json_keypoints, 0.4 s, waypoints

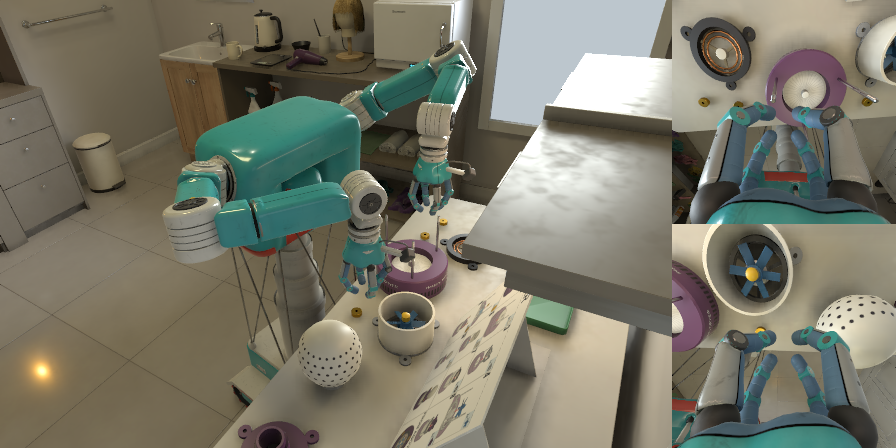R 471 -205 155, -1 0 -100, -53 -85 0, 28, tips 0 -21 123, 20 0 123, 0 21 123, -20 0 123. L 437 77 193, 0 -2 -100, 78 -63 1, 29, tips 0 21 123, 21 0 123, 0 -21 123, -21 0 123. Base. Camera 945 -754 783, -59 59 -55, 74 67 -6
{"right": {"points": [472.6, -205.2, 274.9, 483.6, -184.5, 154.8, 458.3, -225.3, 155.0], "thumb": [0.0, -20.7, 122.7], "index": [20.4, 0.0, 122.8], "middle": [0.0, 20.8, 122.7], "ring": [-20.3, 0.0, 123.2]}, "left": {"points": [437.7, 79.2, 312.6, 456.0, 61.8, 192.9, 418.3, 92.3, 192.5], "thumb": [0.0, 21.1, 122.9], "index": [21.3, 0.0, 122.9], "middle": [0.0, -20.9, 123.0], "ring": [-21.1, 0.0, 123.3]}, "base": [0.0, 0.0, 0.000]}

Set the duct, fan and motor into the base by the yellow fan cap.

{"right": {"points": [521.5, -154.2, 230.3, 535.7, -134.7, 110.3, 505.7, -172.4, 110.3], "thumb": [0.0, -20.8, 122.7], "index": [19.8, 0.0, 122.9], "middle": [0.0, 21.0, 122.4], "ring": [-19.7, 0.0, 122.7]}, "left": {"points": [458.9, 176.2, 279.4, 477.6, 159.8, 159.5, 439.7, 190.4, 159.3], "thumb": [0.0, 21.2, 122.9], "index": [21.4, 0.0, 122.9], "middle": [0.0, -21.0, 123.0], "ring": [-21.6, 0.0, 122.9]}}
